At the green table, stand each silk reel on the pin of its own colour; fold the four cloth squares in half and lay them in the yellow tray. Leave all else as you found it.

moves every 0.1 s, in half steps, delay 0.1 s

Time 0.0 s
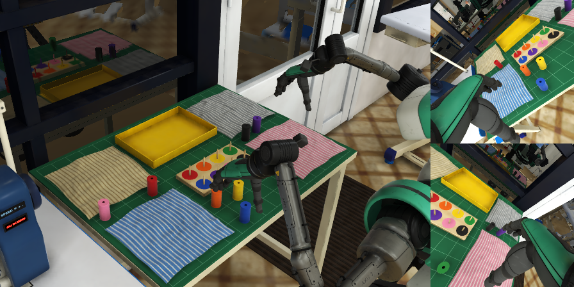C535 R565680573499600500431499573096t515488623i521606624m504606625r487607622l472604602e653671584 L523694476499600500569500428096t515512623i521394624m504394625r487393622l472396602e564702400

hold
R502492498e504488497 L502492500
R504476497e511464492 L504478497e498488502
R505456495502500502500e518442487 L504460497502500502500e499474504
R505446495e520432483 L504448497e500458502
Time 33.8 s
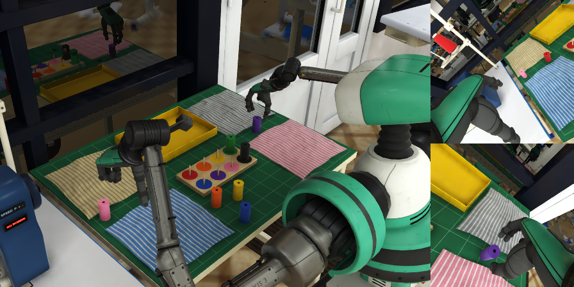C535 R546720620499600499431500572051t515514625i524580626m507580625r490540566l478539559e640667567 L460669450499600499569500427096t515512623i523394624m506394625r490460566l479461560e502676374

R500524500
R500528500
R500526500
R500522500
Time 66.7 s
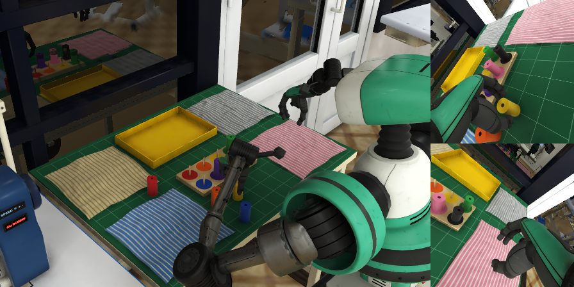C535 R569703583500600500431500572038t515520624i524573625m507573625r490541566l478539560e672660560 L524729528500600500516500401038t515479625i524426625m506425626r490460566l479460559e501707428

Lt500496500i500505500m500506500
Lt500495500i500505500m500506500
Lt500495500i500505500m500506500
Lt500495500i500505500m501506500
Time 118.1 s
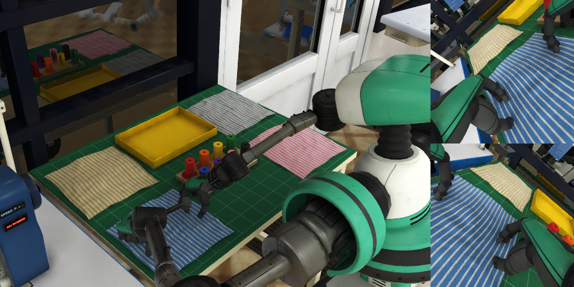C535 R494737509494600494421499561029t515527624i524564625m506576625r490541566l478539560e587673544 L462737474504600505556502417031t515483625i524441626m507431626r490459566l479461559e501671374

Rt500504500i500496500m500501500 Li500506500m499501499
Rt500504500i500495500 Li500506500
Rt500504500i500495500 Li500507499
Rt500505500i500495500 Lt500497500
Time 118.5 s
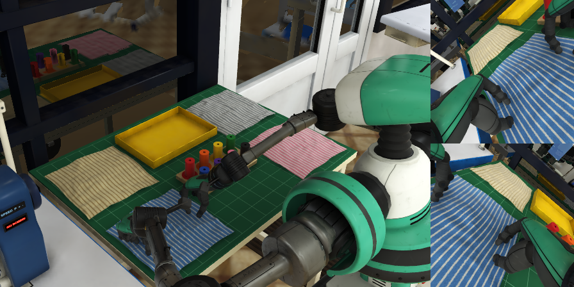C535 R495737509494600494421499561023t515530625i524559625m506577625r490541566l478539560e587673544 L462737474504600505556502417026t515481624i524448626m506432625r490459566l479461559e501671374

Rt500505499i500495500 Lt501487498i498506497m500506498r500500499l500500499
Rt500506499i499495500 Lt502476494i497508496m500512496r500500497l500500497
Rt500506499i499495500 Lt503469491i496511495m500514495l501500497
Rt500504500i500495499 Lt502478492i497509496m500511496r500500497
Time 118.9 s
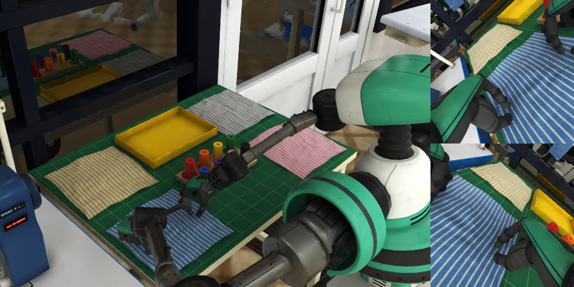C535 R495737508494600494421499561017t515534624i524553626m506577625r490541566l478539560e587673544 L462737474504600504557501418008t516470623i522456623m506438623r490459565l478461558e501671374

Rt500504500i500495499 Lt500508504i502497502m500495504r500500503l500500503
Rt500505500 Lt500504504i502499501m500496505r500500503
Rt500506499 Lt500502503m500498504
Rt500507499 Lt500497501m500503501
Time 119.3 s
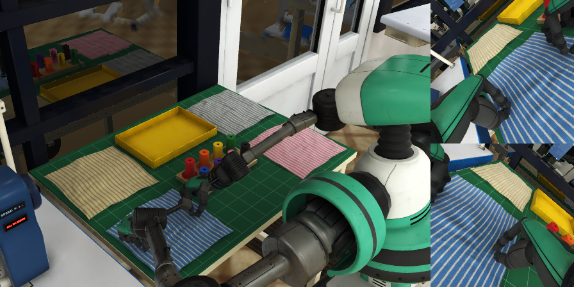C535 R495737508494600494421499561012t515535625i524548625m506577625r490541566l478539560e587673544 L462737474504600505557501418002t515465623i523453625m506442624r490460565l479461559e501671374

Rt500509497i499497499m500497500l501500499 Lt500495500m500504500
R498500500t502520492i497492496m500491498r500500497l501501498 L500500500t500494500m500505500
Rt503528487i495487494m500486496l501500497 Lt500494500m500505500
Rt504526488i495486494m500488497r500500497l501500497 L500502500t500494500m500506500
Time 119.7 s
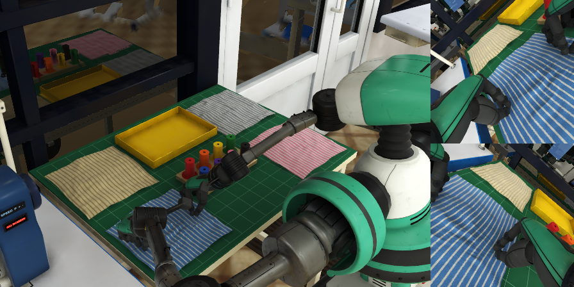C535 R495737509494600494421499561005t514541624i524547625m506575625r490541565l479539559e586673544 L462737474504600505557501418000t514462625i524452625m506445626r490459566l478461560e501671374

Rt505519491r500500497l501500497 Lt501493499m500506499
Rr500500497 Lt501493499i500501500m500502499
Rm500497499r500500497l500500498 Lt502487495i498506498m499506496r500500499l501500499
Rt503486505i501507502m500505503r500500502l500500501 Lt503478490i496511495m499511494r500500497l501500497
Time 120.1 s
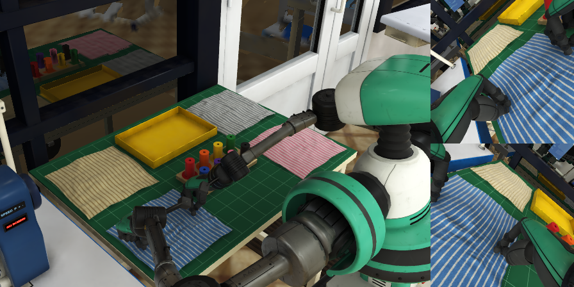C535 R494737508494600494421499561000t512554619i522543623m506565622r490540561l479539555e586673544 L461737474504600505557501418000t515457625i525450626m506448626r490459566l478461560e501671374

R502498500t502489506i502507501m500501503r500500506l500500505 L502500498t504471485i495515493m499515492
R502494500i502506501m500500502l500500505 L502496498r500500497l501500497
R500488502t503496504i502501501m500496501 L502490498t504474487r500500497l500500498
R500484502t503501501i500500501m500496500 L500484500i498516493r500500497l500500498
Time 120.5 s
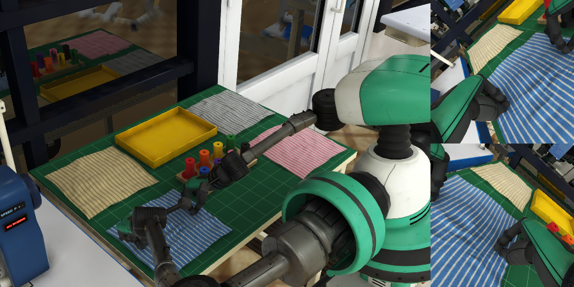C535 R495736508494600494421499561000t512547623i524548624m506566625r490540565l479539559e587672544 L462737474505600504557501418000t513454623i521450625m504450625r490460563l479461557e501670374

R502484502i499497500m500495500 L500482500r500500497l500500498
R502486500m500495500 L502484500m501512493r500500497l500499498
R500488500t502500500i499499500m500495500 L502488500t504486494i499506497m502506496l500499498
Rt502497500i499502500m500495500 Lt503489496i499504498m501505497r500499498
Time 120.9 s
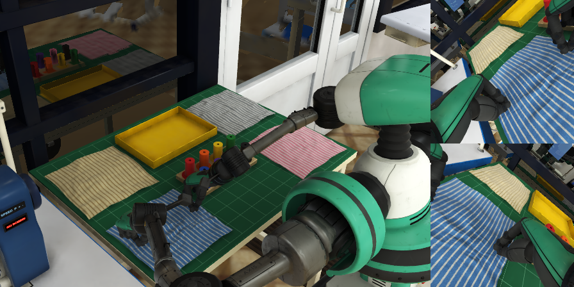C535 R495733509494600494421499561000t513546624i524549625m506560625r490540566l479539560e587671545 L462733474504600504557501418000t514454624i523452625m506450625r490460559l479460553e501667373

Rm500495500 L500498500t502496498i500501499m499502499r500499498l500499498
Rm500495500 Lt501497498i500501499m499502499r500499497l500499498
Rm500495500 Lt501501499i500501500m499500500r499498499l500499499
Rt503504499i501501500m500499499r500500499 Lt501499499m499501500r499499502l500500502
